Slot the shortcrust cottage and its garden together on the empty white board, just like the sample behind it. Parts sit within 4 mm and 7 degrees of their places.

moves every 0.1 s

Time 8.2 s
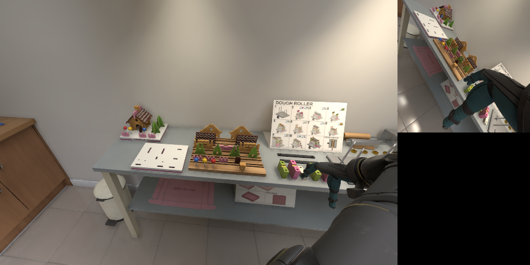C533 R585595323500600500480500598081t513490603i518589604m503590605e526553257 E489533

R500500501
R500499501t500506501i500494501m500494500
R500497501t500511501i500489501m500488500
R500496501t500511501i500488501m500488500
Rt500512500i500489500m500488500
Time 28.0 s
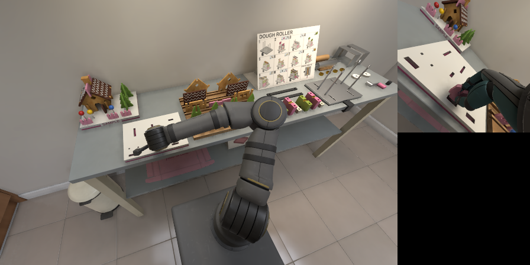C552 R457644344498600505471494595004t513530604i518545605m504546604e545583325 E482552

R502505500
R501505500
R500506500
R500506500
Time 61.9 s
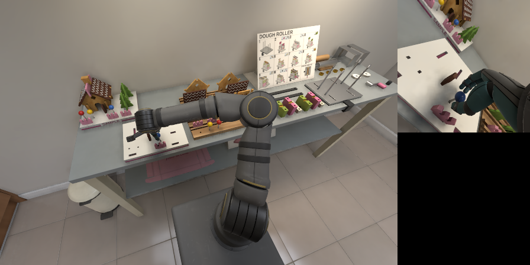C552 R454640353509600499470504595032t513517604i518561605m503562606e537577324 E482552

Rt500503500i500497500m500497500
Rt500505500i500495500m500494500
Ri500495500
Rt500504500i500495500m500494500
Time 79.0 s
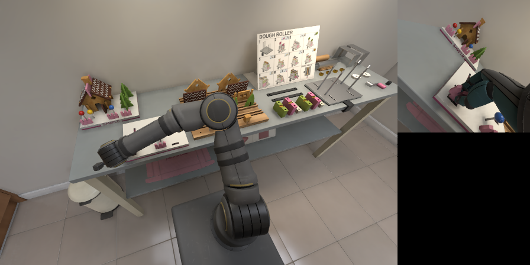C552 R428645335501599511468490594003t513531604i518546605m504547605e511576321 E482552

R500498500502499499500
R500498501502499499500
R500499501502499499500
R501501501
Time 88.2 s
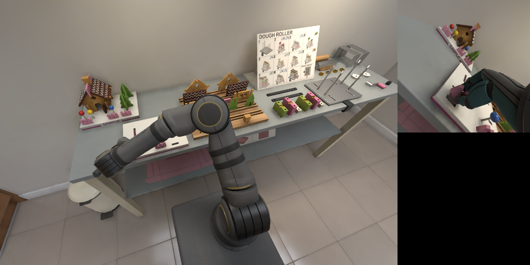C552 R428646336505597524470479593003t513531604i518547605m504547606e506574318 E482552

hold
hold
Rt502513495m500495497
hold
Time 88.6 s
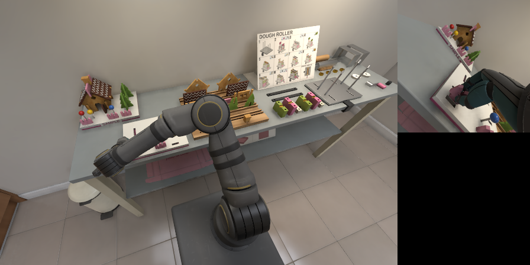C552 R428645336505597524470479593003t513531604i518546605m504547605e506574318 E482552

R501500501
hold
hold
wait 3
R501497501499500500500
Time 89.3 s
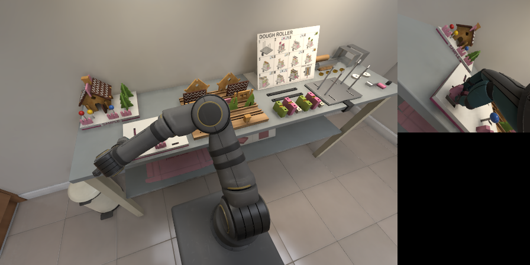C552 R428645336505597524470479593003t513531604i518546605m504547605e507574318 E482552

R501494501
R501493500497500500500
R500494500496499500500
R500496500495499500500
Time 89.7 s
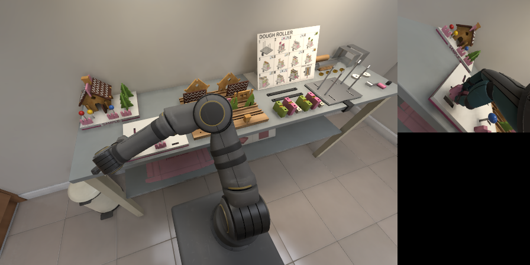C552 R428643336505598521469482593003t513531604i518547605m504547605e508573318 E482552

R501496500495499499500
R501497499495500499500
R500496499495500500500
R500496499495500500500
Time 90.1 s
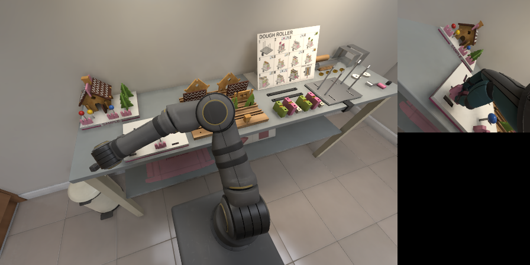C552 R428642335505599515469488594003t513531604i518547605m504547605e509573318 E482552

R501496500496499500500
R501497500496499500500
R501497500497499500500
hold
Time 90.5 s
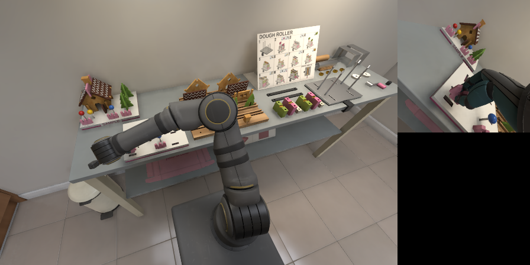C552 R428641335505599510468493594003t513531604i518547605m504547605e511573319 E482552

R501499500499500500500
hold
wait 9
R501500501499500501500
hold
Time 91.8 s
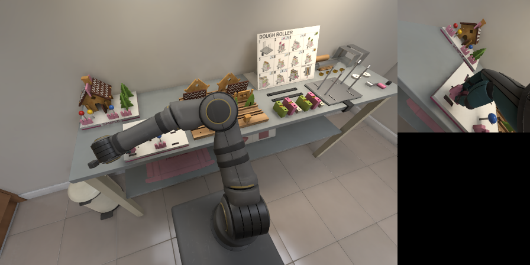C552 R428641335505599509468493594003t513531604i518547605m504547605e511573319 E482552

R501501501498500502500
hold
R501501500499500502500
R501501500499500502500
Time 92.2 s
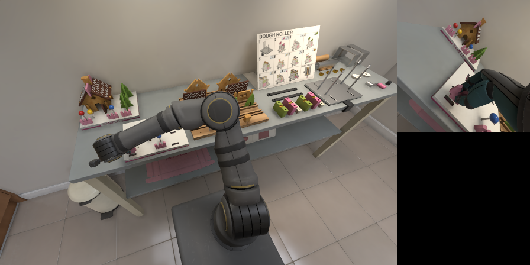C552 R428642335503600507468494594003t513531604i518547605m504547605e512573319 E482552

R501502501
R501504501499500501500
R501505501
R501506500t500513495
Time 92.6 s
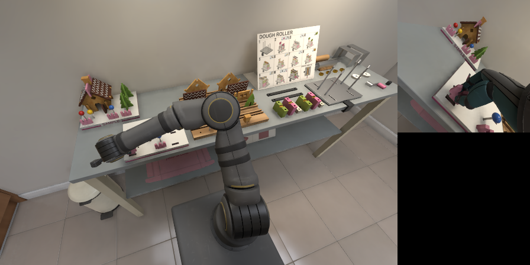C552 R428643335502600506468495595003t513531604i518547605m504547605e512574320 E482552

R501506500
R501506500
R501506501
R500506501e499505504
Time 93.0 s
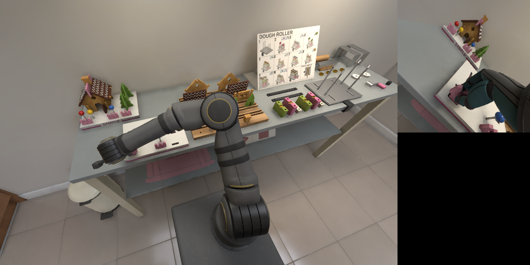C552 R428645335502600506468495595003t513531604i518546605m504547605e512574320 E482552

R500506500
R500506500
R501506500
R501505500
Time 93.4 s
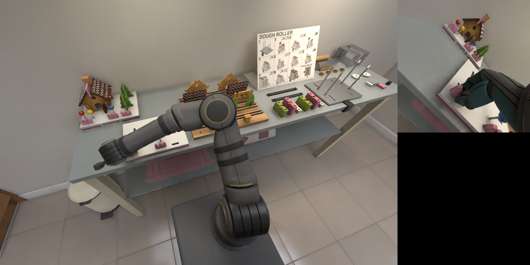C552 R428648335502600506468495595003t513531604i518546605m504547605e511576321 E482552

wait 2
Rt501510497i499493498m500496499
Rt500503499i500498499m500499499
Rt500499500i500501500m500501500
Rt500499500i500501500m500501500
Rt500498500i500502500m500502500
Rt500498500i500502500m500502500
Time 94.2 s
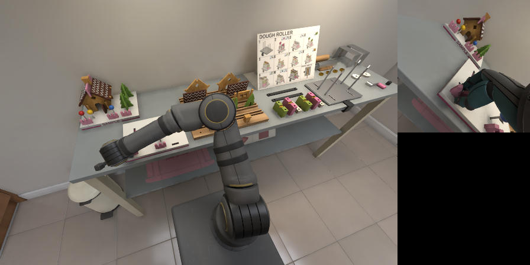C552 R428649335502600506468495595008t513529604i518549606m504549605e511576321 E482552

Rt500495500i500506500m500505500
Rt500496500
hold
Ri500501500m500502500
R501498501
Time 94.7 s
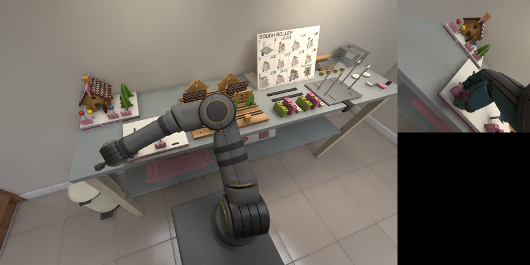C552 R428649335502600506468495595017t512525604i518554606m504554605e511576321 E482552

R501493501
R501485501
R502473501
R506464503e514488494
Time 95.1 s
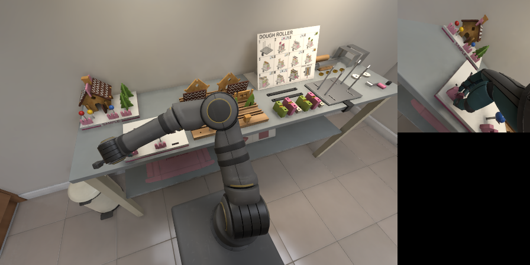C552 R428644335502600506468495595017t512525604i518554606m504554605e512574320 E482552

R518463509e526487495
R531468516499500500500
R543479523
R551488527499500500500m500499500e553494494
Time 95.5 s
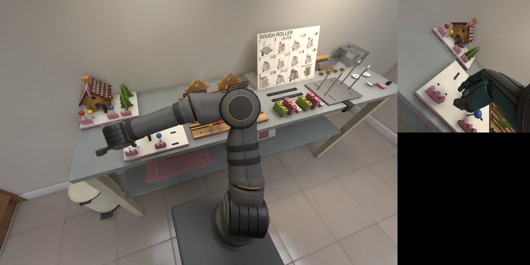C552 R437632339501600505468495595017t512525604i518554606m504554605e524569318 E482552

R555496529e555500495
R556500530499501500500e555505494
R555503530498501500500t500501500e553508492
R555504529e551511489
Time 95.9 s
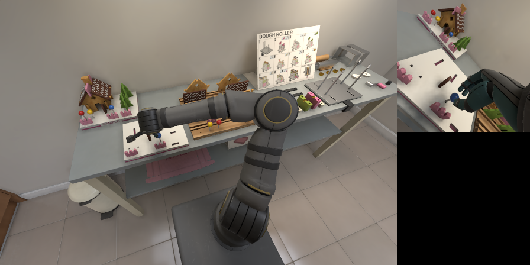C552 R457632350501600504468497595017t512525604i518554606m504553605e544570316 E482552

R556503529e549513487
R556503529499501500500e547515485
R556503530
R555504529499501500500
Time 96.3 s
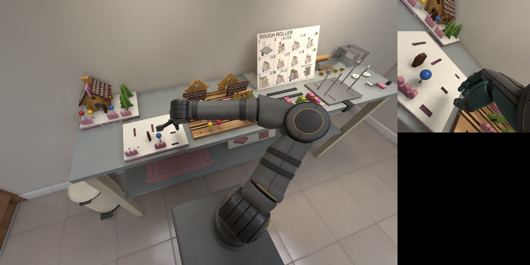C552 R475633359501600503469498595016t513525604i518554606m504553605e562576310 E482552

R555504529499501500500
R555504529498501500500e532519482
R555504530e528521484
R555504529499500500500
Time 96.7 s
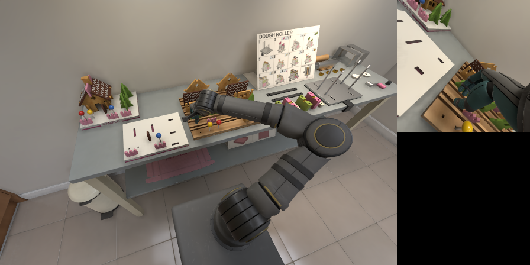C552 R495634369500600501469499595016t513525604i518554606m504553605e574582304 E482552

R550505526
R543506523
R529509516
R516511509
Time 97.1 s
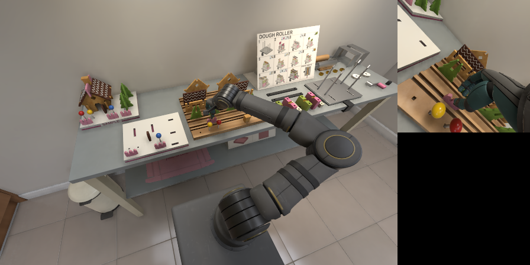C552 R513637379500600500469500595016t513525604i518554606m504553605e579587299 E482552

R506509503
hold
hold
hold
hold
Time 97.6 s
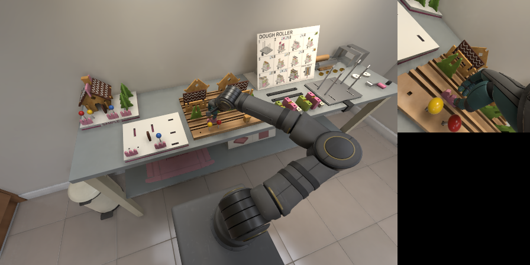C552 R515639380500600500469500595016t513525604i518554606m504553605e580588299 E482552

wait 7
R499500500
hold
hold
hold
R499504500e501504502
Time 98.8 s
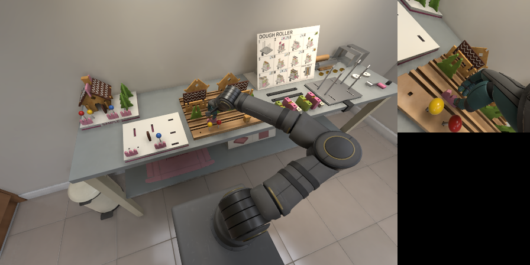C552 R515639380500600500469500595016t513525604i518554606m504553605e580588299 E482552

R498509500
R497516500
R498521500t500502500i500496500m500497500
R499520500t500504500i500494500m500495500
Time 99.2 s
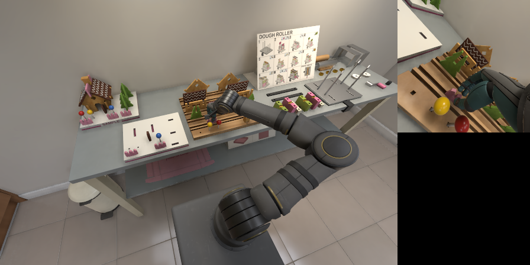C552 R514644380500600500469500595015t513526604i518553606m504553605e580590300 E482552

R500515500t500504500i500494500m500495500
R500508500t500504500i500493500m500495500
Rt500504500i500493500m500495500
Rt500501500i500497499m500499500
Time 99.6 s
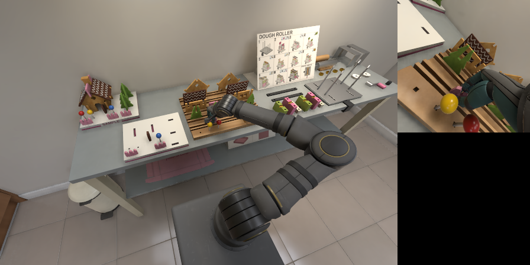C552 R514648380500600501469500595005t513529605i518547607m504548606e580591301 E482552

Rt501505498i499495497m500499498
R500501500499500500500t501510496i499492496m500497498
Rt502513495i499490496m500496498
hold
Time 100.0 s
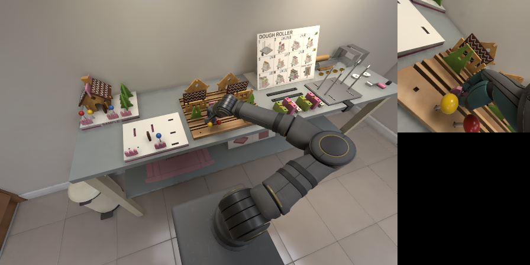C552 R514648380500600500469500595004t513531604i518547606m503547605e580591301 E482552

R500499500t501512496
R500494500
R499486500
R497474498e499494497
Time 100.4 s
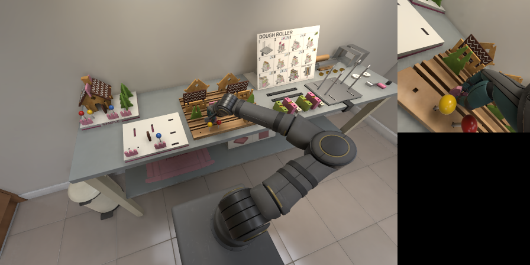C552 R514646380500600500469500595004t513531604i518546606m503547605e580590301 E482552

R492465494e497491497
R481465486e494487498
R469471478e490483500
R459482470e487482504
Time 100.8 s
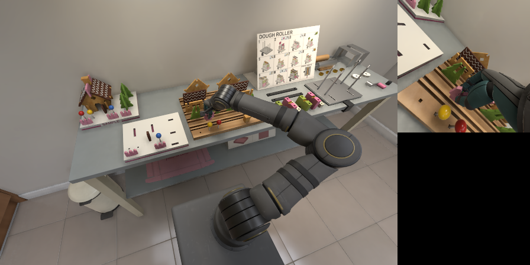C552 R508634375500600500469500595004t512531604i518546606m503547605e578585300 E482552

R454492466e484482507
R452501465e481482511
R452507465e477483514
R452509465e474483516
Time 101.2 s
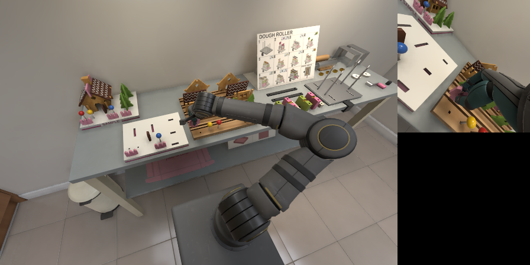C552 R491633363501600500470500595004t512531604i518546606m503547605e571579303 E482552

R453510466e470484516
R457510469e469485516
R464511473e471488514
R476512482
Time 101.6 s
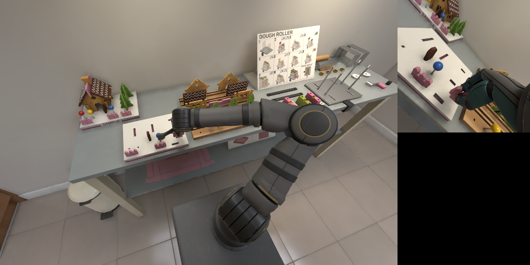C552 R475637351501600500470500595004t512531604i518546606m503547605e560573309 E482552

R488513491
hold
R500504500
hold
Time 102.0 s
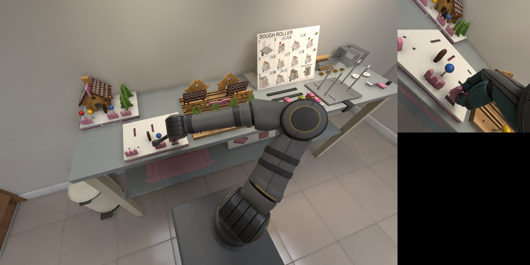C552 R472641348500600500469500595004t512531604i518546606m503547605e557572311 E482552

hold
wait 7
R500500500500501500500
R500501500501501500500
R499502501501502500500
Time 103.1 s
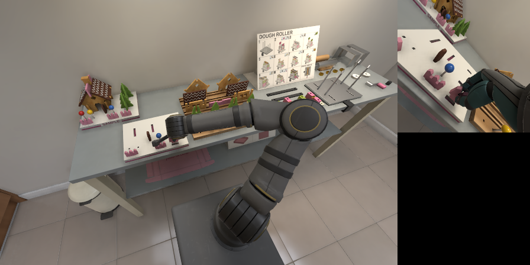C552 R472641348500600500470500595004t512531604i518546606m503547605e557572311 E482552

R499502501501502500500
hold
R500501500501502499500
R500502500
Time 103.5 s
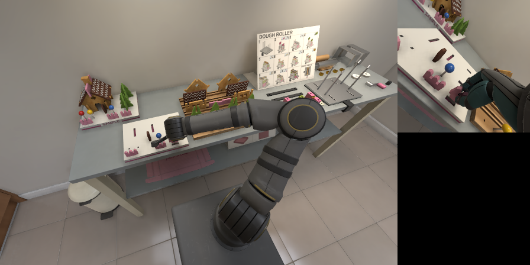C552 R472641349501600501472499596004t512531604i518546606m503547605e555571311 E482552

R499503500
R499504501500501500500
R500505501
R500506500
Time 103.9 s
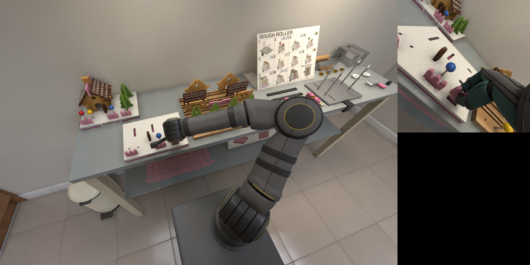C552 R471643349501600502474499596004t512531604i518546606m503547605e554571312 E482552

R500506500
R500506500
R501506501t503512496m500495498
R501505500
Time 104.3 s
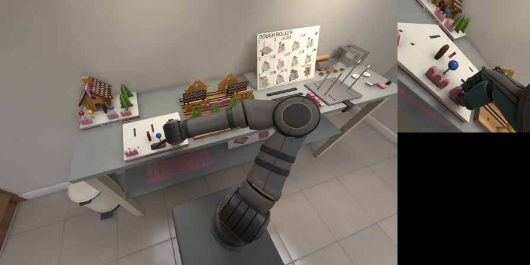C552 R471645349501600502474499596003t513531604i518546606m503547605e553571312 E482552

R500505500
R500506500
R500506501
R500504500
